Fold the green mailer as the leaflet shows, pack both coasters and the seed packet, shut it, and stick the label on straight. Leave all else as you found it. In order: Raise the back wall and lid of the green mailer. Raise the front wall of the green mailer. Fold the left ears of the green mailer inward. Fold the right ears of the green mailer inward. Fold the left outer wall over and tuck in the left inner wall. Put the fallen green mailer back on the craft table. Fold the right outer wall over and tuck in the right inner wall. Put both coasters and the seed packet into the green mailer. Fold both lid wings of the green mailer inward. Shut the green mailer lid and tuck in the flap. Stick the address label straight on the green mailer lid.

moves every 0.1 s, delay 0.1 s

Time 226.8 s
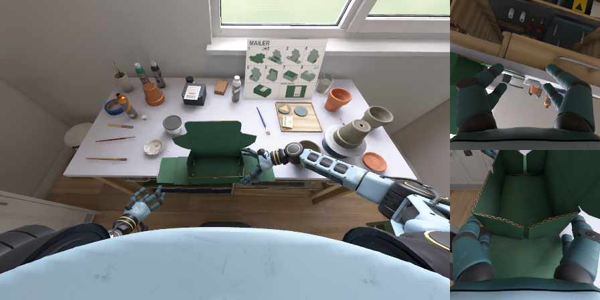C560 R518654319414550499499500600112t519425627i519578625m481572628r481429628e605590265 L424658291512555583403525498065t519540631i519459631m481460631r481541631e427587182 E501559

R496501501t500499499i500501499m500503498r500497498 L497508501504499507500
R496501501500499499500t500499499 L497508501503499507500
R496501501t500485490i500514490m500515490r500484489 L496509501503499508500
R497501501500500499500t500482487i500516488m500515490r500483489 L497508501503499507500
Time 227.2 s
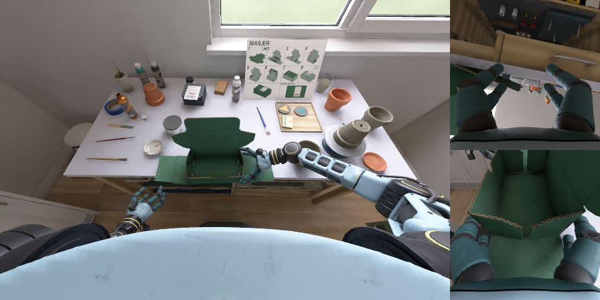C560 R517654319414551498498500600112t519422624i519580623m481575626r481426627e604591266 L423661292507552585401516498065t519540631i519459631m481460631r481541631e433590183 E501559

Rt500484488r500486491 L498506500502499505500
Rt500496497i500503498
Rt500501501i500499501
Rt500501501i500499501m500501500r500501500
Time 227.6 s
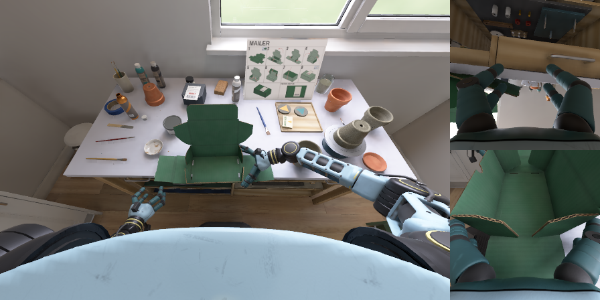C560 R516654319414552498498500600112t519407614i519593614m481588617r481410617e604591266 L422663292503550586401510498065t519540631i519459631m481460631r481541631e438592184 E501559

Rt500503502i500495504m500494504r500505503
Rt500503503i500494505m500492506r500506505
Rt500504503i500494505m500492505r500506504
Rt500504503i500495504m500494504r500505504
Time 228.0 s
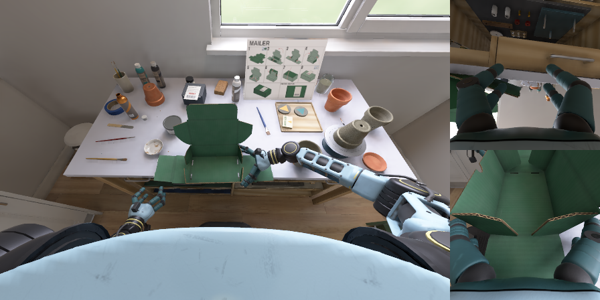C560 R516654320414552498498500600112t519410617i519589617m481584621r481415620e604591266 L422663292503550586401510497065t519540631i519459631m481460631r481541631e438592184 E501559

Rm500497501r500503501
R499499499t500501500i500498501m500499500r500501500
Rm500506496r500496497
Rt500498499i500501499m500507496r500495497
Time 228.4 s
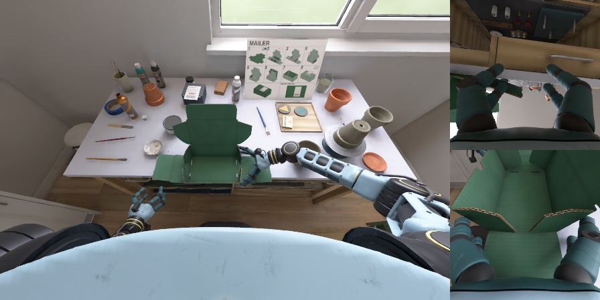C560 R516654319414552498498500600112t519413619i519586620m481580623r481418622e604591266 L422663292503550586401510497065t519540631i519459631m481460631r481541631e438592184 E501559

R500500499t500497498i500504497m500509494r500492495
Ri500504497
R503499499500500496500m500504497e505492504
R508498499500500489500r500499499
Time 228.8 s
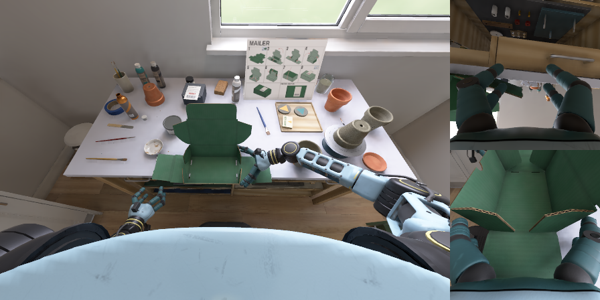C560 R516654319415552498498500600112t519411617i519589617m481588617r481411617e604590267 L422663292503550586401510497065t519540631i519459631m481460631r481541631e438592184 E501559

R512498498501501483500
R514498498501501480500
R514497498500501479500
R515497499500501479500
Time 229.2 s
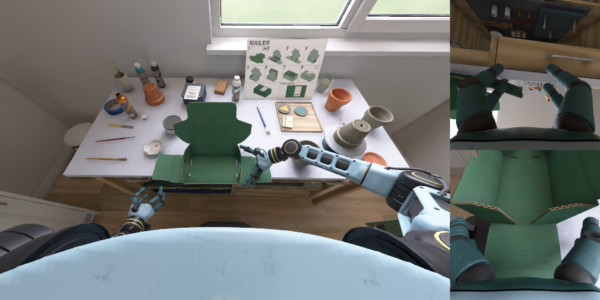C560 R521654319427568499499500600112t519410616i519590617m481590616r481410616e608582270 L422663292503550586401510497065t519540631i519459631m481460631r481541631e438592184 E501559

R520492496501500481500t500513508i500488507m500487508r500512508
R529482491502498485500
R528475489505491489500t500512507i500488507m500488507r500512507
R516476491510481490500t500510506i500490506m500491506r500508505
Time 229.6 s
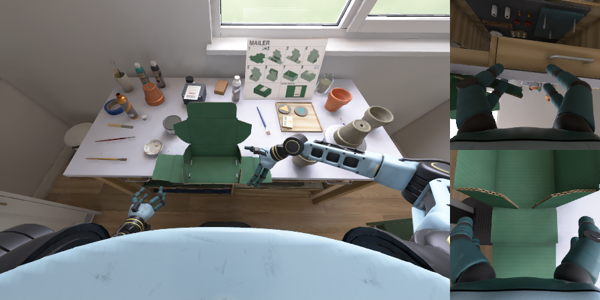C560 R530650317443582500498498600112t519421623i519581622m481580623r481419623e614574269 L422663292503550586401510497065t519540631i519459631m481460631r481541631e438592184 E501559

R503479496513473490500t500512507i500487508m500487508r500512507e501487507
R496481499515469490500t500511506i500488507m500488507r500513507e496490513 L499500500
R494481500515468490500t500511503i500489505m500487504r500514505
R494482499515468489500t500510501i500488502m500487501r500513502
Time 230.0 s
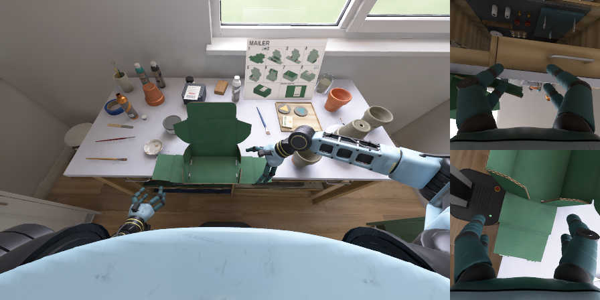C560 R532643316454589498465484592112t519434631i519568630m481568630r481432630e613570272 L422663292503550586401510497065t519540631i519459631m481460631r481541631e438592184 E501559

R493483499515469489500t500512500i500487500m500487500r500512500
R492485500514469489500t500512500i500488500m500488500r500512500
R490487501513468489500t500512500i500489500m500488500r500512500
R488490502512468489500t500510500i500488500m500489500r500512500
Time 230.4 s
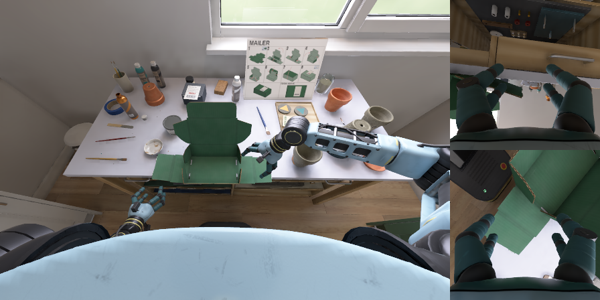C560 R530637316468595500430476567089t519449631i519554631m481553631r481446631e610568277 L422663292503550586401510497065t519540631i519459631m481460631r481541631e438592184 E501559

R487491503512468488500t500505500i500495500m500495500r500505500
R487492502512468488500t500503500i500496500m500495500r500505500e481493522
R486492502512468488500i500498500
R485492503512468488500t500506500i500491500m500490500r500510500
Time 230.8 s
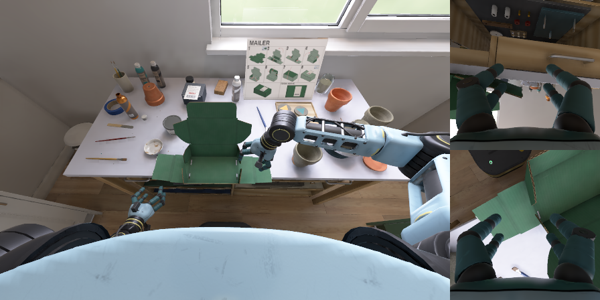C560 R525634317481598504406481530074t519456631i519546631m481545631r481455631e604566285 L422663292503550586401510497065t519540631i519459631m481460631r481541631e438592184 E501559

R476493505511474489500t500502500i500497500m500497500r500503500 L499500500
R461496508511485490500t500499500m500501500r500499500 L498501500500501501500
R448498512510494491500t500498500r500497500 L497501501
R441501513510500491500 L496502501500501501500
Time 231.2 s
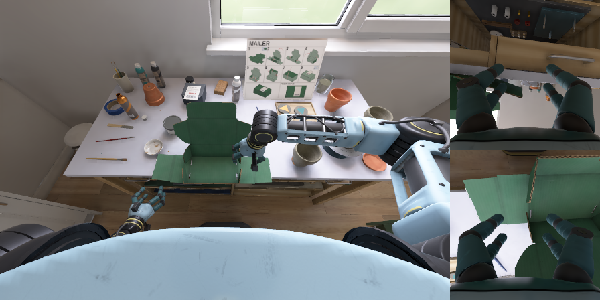C560 R515632320492599514400492500068t519458631i519542631m481541631r481458631e589566295 L421663292503550586400509498065t519540631i519459631m481460631r481541631e437592185 E501559

R446512514509501493500 L496502502
R457529513e448512512 L496502501501501501500
R472545511 L497501501501501502500
R487555506 L498501501
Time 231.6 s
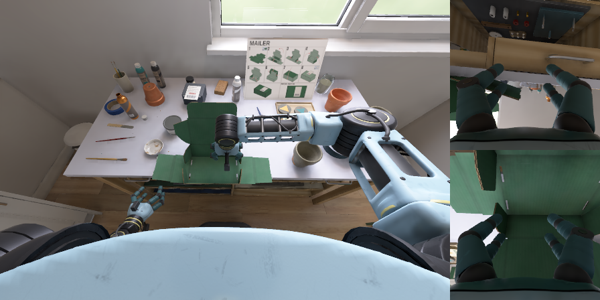C560 R498639325501598522400501499069t519457631i519543631m481543631r481457631e570571301 L420664293503550587400508499065t519540631i519459631m481460631r481541631e438593185 E501559

R496550502 L499500501
R500536499 L499500500
R501523498
R501516498
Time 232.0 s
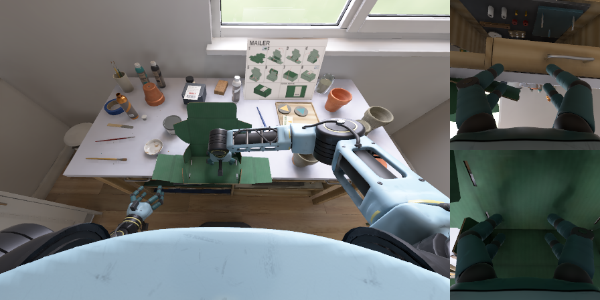C560 R495655326501597522400501500069t519457631i519543631m481543631r481457631e566577299 L419664293503550587400507499065t519540631i519459631m481460631r481541631e437594186 E501559

R501512499
hold
hold
Ri500502501
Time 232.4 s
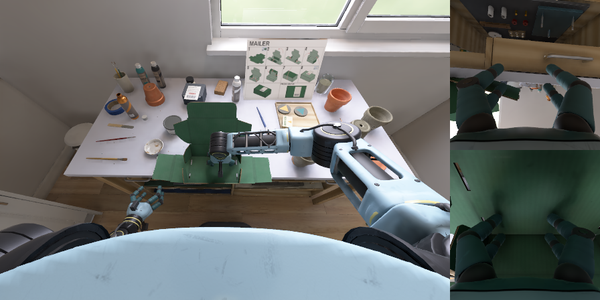C560 R495656327500597523400500500069t519457631i519542631m481543631r481457631e565578299 L419665294503550587400507499065t519540631i519459631m481460631r481541631e437594187 E501559

hold
hold
L500500508
Ri500503501 L500500516
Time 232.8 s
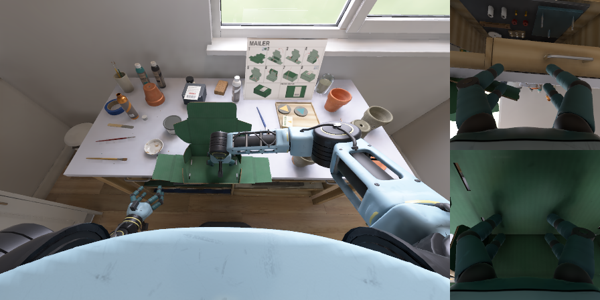C560 R495656327500597522400500500069t519457631i519542631m481543631r481457631e565578299 L419665295503550587400507499065t519540631i519459631m481460631r481541631e437594187 E501559

Rt500500501 L500500521e476507509
L500497522499501499500e485508510
L503486517498501490500
Ri500504501 L507475512496501481500
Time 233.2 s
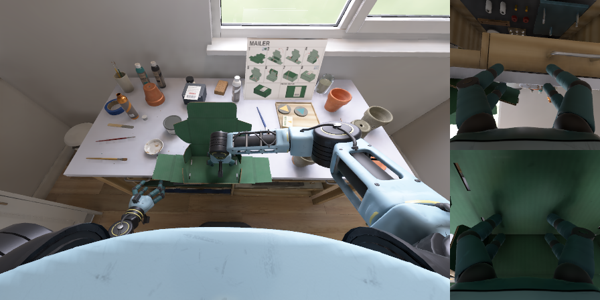C560 R495656327500598522400500500069t518457631i519542631m481543631r481457631e565578299 L420663302506550586401511500065t519540631i519459631m481460631r481541631e431597190 E501559

L511472507492502475500
L513475506489503474500
Ri500504501 L516479507488505474500m500499500
Ri500505501 L518481507488506474500
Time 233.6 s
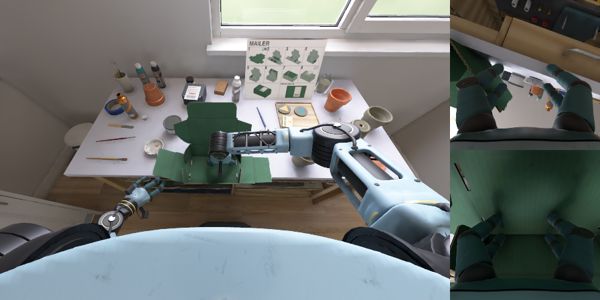C560 R495656327500598522400500500069t518457631i519542631m481543631r481457631e565578299 L424654304525555580409541500065t519540631i519459631m481460631r481541631e429598191 E501559

L519482507489507474500
L520484508489508475500t500495500i500505500m500505500r500494500
L522486511488510478500r500490500
L523488513486513482500t500495500i500505500m500505500r500495500
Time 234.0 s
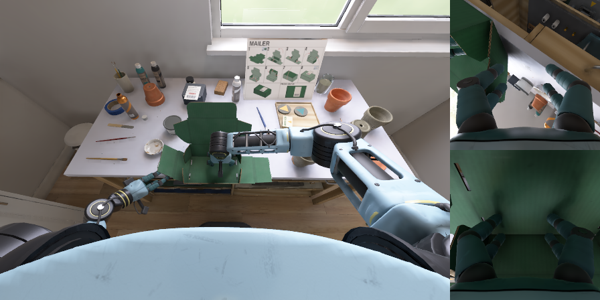C560 R495656327500598522400500500069t518457631i519542631m481543631r481457631e565578299 L432648306549555568425566500059t519537631i519462631m481463631r481537631e421600196 E501559

Ri500506501 L524490514486516484500t500495500i500505500m500505500r500495500
L525492515485517486500t500495500i500505500m500505500r500497500
L526496517485517491500t500497500i500504500m500505500r500495499
Rt501500501i500507501 L527501519485518496500t500491499i500514498m500515498r500484497
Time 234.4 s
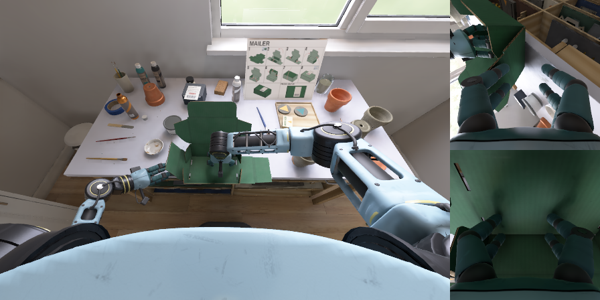C560 R495656327500598522400500500069t518457631i519542631m481543631r481457631e566578299 L442646311570555546438578500046t519532631i519470631m481468631r481532631e410604210 E501559

L527506520486518501500t500485496i500522494m500523494r500476493
Ri500507500 L525509519487516503500t500500501i500497500m500499500r500502500
L517507513491511504500t500506501i500488502r500510502
Ri500508500 Li500480504
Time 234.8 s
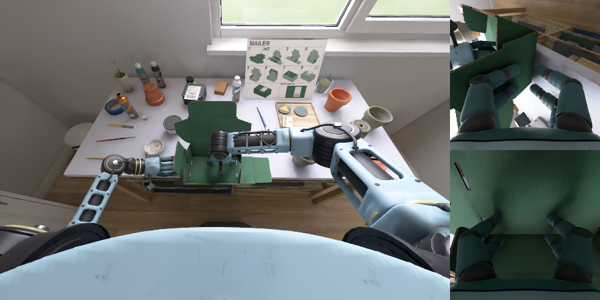C560 R495656327500598522400500499069t519457632i519542631m481543631r481457631e566578299 L450648316575562522436577500032t519527631i519479629m481476630r481523630e404607228 E501559

Li500483503
R502510499 Li500484502
Rt500500499 Li500486502
Ri500509500 Li500488501
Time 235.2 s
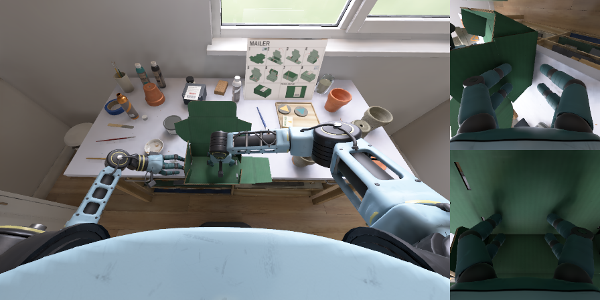C560 R495656327500598522400500499069t519457631i519542631m481543631r481457631e566578299 L450649317575563520435576500045t519531631i519469631m481470631r481530631e403607230 E501559

hold
hold
Rt500500501i500509500
Li500492501
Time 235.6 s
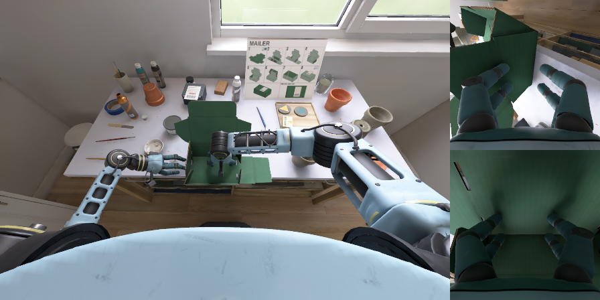C560 R495656327499598522400499499069t519457630i519542631m481543631r481457631e566578299 L450649316575563520435576500047t519531631i519467631m481470631r481530631e403607230 E501559

Li500493501
hold
Li500494500
Ri500510500 Li500495500
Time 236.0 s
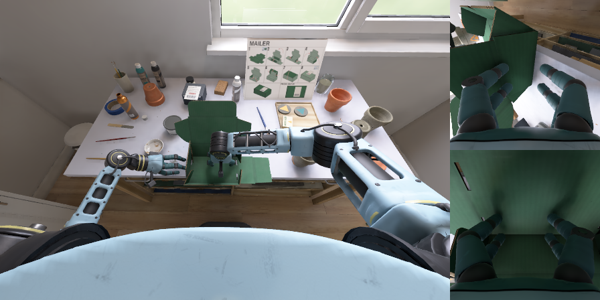C560 R495656327500598522400500499069t519457631i519542631m481543631r481457631e566578299 L450649316575563520435576500048t519531631i519467632m481470631r481530631e403607230 E501559

L504499501500500501500
Rt500499501 L506499501499501503500i500496500
L508499501498502504500
L509499502498502504500
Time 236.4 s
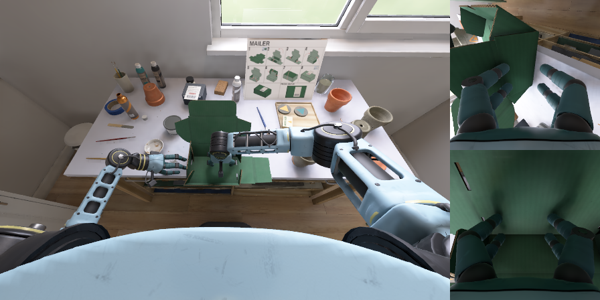C560 R495656327500598522400500500069t519457631i519542631m481543631r481457631e566578299 L452648317573566518433574500046t519531631i519468631m481470631r481530631e403607231 E501559

L509500502498502504500i500496501
L509500501499501505500
Ri500511500 L510501501499501505500
L509501501499501504500
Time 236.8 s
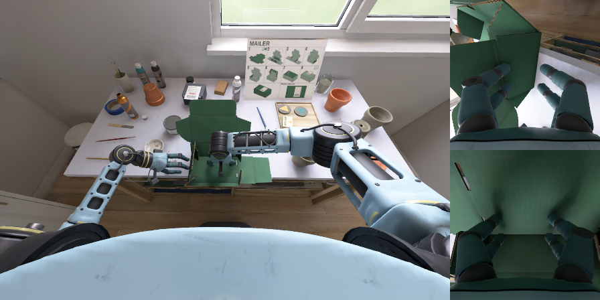C560 R495656327500598522400500500069t519457631i519542631m481543631r481457631e566578299 L454648317570570515429571500045t519531631i519469631m481470631r481530631e402607234 E501559

L507501501
hold
hold
L501500500500499499500
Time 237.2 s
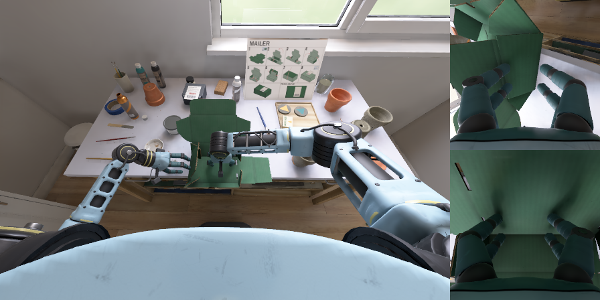C560 R495656327500598522400500500069t519457631i519542631m481543631r481457631e566578299 L455648317569571513428569500045t519531631i519470631m481470631r481530631e402607235 E501559

L493496494501498494500
L484491488503497489500
Rt499498500i500511499 L482486480503498490500
L485483475502499493500i500497500
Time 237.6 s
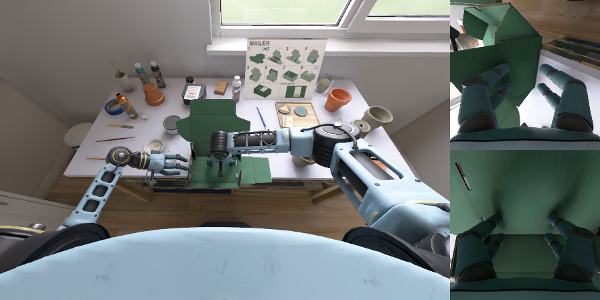C560 R495656327500598522400500500069t519458631i519543631m481543631r481457631e566578299 L451645313575564516435576500048t519531631i519467632m481470631r481530631e401605229 E501559

Ri500511499 L489481472i500499500
L491482471e497489469
Rt500498501i500509500 L492483469500500501500i500501500e499487468
Ri500508500 L492484468500500503500i500502500
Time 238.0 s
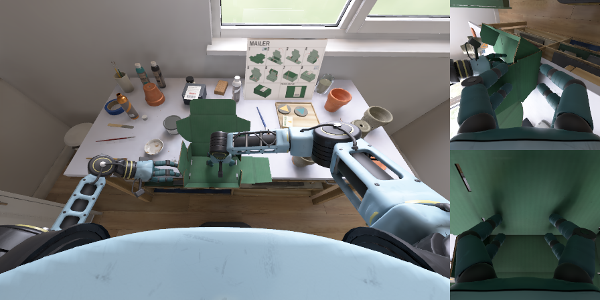C560 R495656327500598522400500500072t518457631i519545631m481543631r481457631e565578299 L447639303576562517437577500048t519531631i519466632m481470631r481530631e400601218 E501559

Rt501498501 L492485468500500504500i500503499m500499500
L496485470499501506500t500506500i500496499m500492500r500507500
Ri500506501 L515485483497504512500t500512500i500489499m500486500r500513500
L537484498494506520500i500489500m500488500
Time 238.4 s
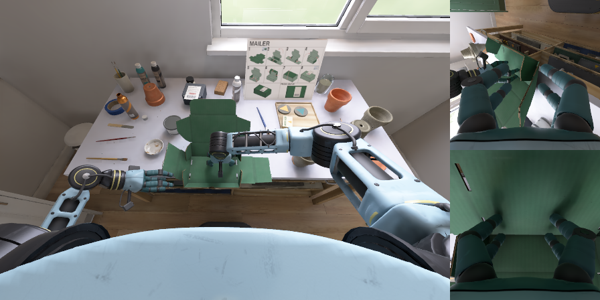C560 R495656327500598522400501500072t518457631i519546631m481543631r481457631e565578299 L446634293571569515430572500056t519536631i519464631m481464631r481535631e398595209 E501559

Ri500505501 L552484508492508525500t500507500e475507565
L551484510492507525500e485514582
Rt501497500i500504500 L533488507495505518500i500499500e495511563
Le499505532
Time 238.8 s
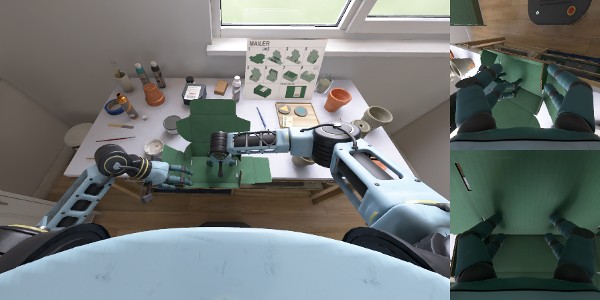C560 R495656327500598522400500499072t518457631i519546631m481543631r481457631e565578299 L462629295548588503412548501069t519543631i519457631m481457631r481543631e392598233 E501559

Ri500503500 L504498501
hold
Ri500503500
Ri500502500
Rt501498500
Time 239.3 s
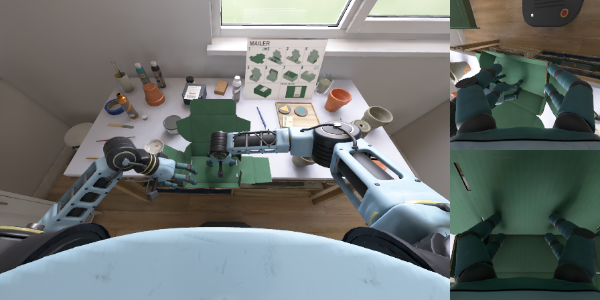C560 R495656327500598522400500499072t519456631i519545631m481543631r481457631e565578299 L463628295547588502412547502070t519543631i519457631m481457631r481543631e392599235 E501559

hold
Rt501499500i500501501 L502500501
hold
hold
Ri500500501 L501500500
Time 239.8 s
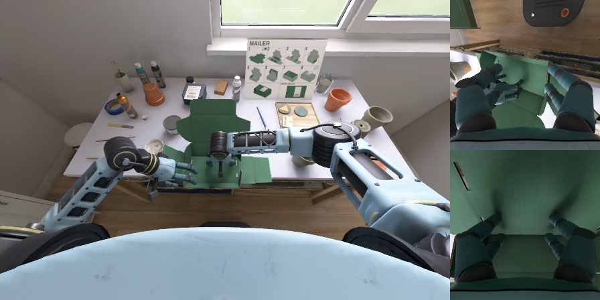C560 R495656327500598522400500499072t519456631i519545631m481543631r481457631e566578299 L463628295547588502412547502070t519543631i519457631m481457631r481543631e392599235 E501559

Rt500499501
Ri500499501
R503502499t500498501i500500501m500501500r500499500
R502488499501502500500
R502469497
R502450494t500500499i500499500e510476508
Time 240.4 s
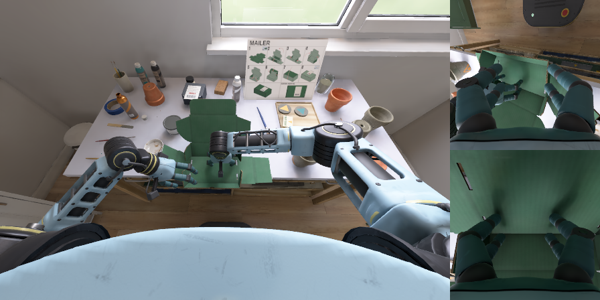C560 R495652326500597522400500500074t519455632i519545632m481544631r481457631e567576298 L463628295547588502412547502070t519543631i519457631m481457631r481543631e392599234 E501559

R511446489499500501500 L506499505503499506500
R526454485496499503500t500501500 L513500520506498516500
R541467484493499505500 L520500535510497525500
R553478486491500506500 L524499542512496530500
